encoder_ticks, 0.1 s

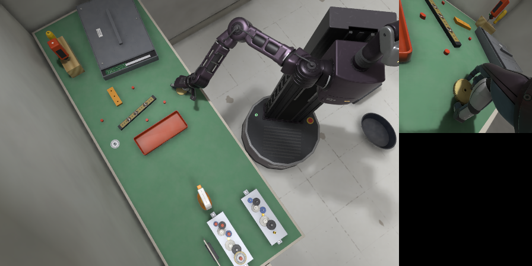R joints 95 128 -128 92 39 -52 98, 47 -660 855, 0 0 -100, -24 -97 0, 39, tips 13 4 96, 13 74 97, 5 37 62, -8 34 55, -18 33 50. Torso joints 704. Base. Camera 606 -501 2234, -25 -3 -97, -11 99 0
3125,3510,591,3096,2493,1458,3166,39,13,4,96,13,74,97,5,37,62,-8,34,55,-18,33,50,704,0,0,2048

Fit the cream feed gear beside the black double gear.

3129,3508,584,3091,2491,1462,3167,39,13,4,96,13,75,97,5,37,62,-8,34,55,-18,33,50,704,0,0,2048
